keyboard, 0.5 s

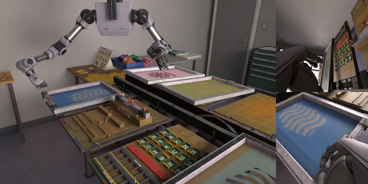R -750 573 1608, -1 80 60, 78 38 -49, 6, tips 16 32 109, 22 61 110, 5 44 74, -11 40 66, -27 37 60. L 183 386 1421, 48 74 -47, 45 26 86, 96, tips 15 12 123, 26 -105 124, 5 -106 125, -16 -106 122, -40 -102 103. Base. Camera 668, 0 36 93, 100 0 0

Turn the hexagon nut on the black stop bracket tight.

R> d3 f5 s5 k21 q33 l10 x1
